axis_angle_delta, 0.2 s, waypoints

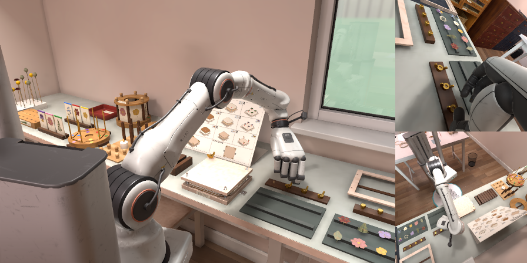R 585 -355 44, -1 1 -100, -90 -44 0, 12, tips 24 43 154, 25 90 157, 9 61 105, -14 57 94, -30 55 85. Base. Camera -449 -326 664, 88 27 -39, 29 -96 -2

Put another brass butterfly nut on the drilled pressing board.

position: 0.1 0.2 -1.7; rotation: -0.44 -0.90 0.01 0.4; gripper: 1.2; thumb: 0.0 0.0 0.0; index: 0.0 0.0 -0.1; middle: 0.0 0.0 0.0; ring: 0.0 0.0 0.0; little: 0.1 0.0 0.0
base: 0.0 0.0 0.0
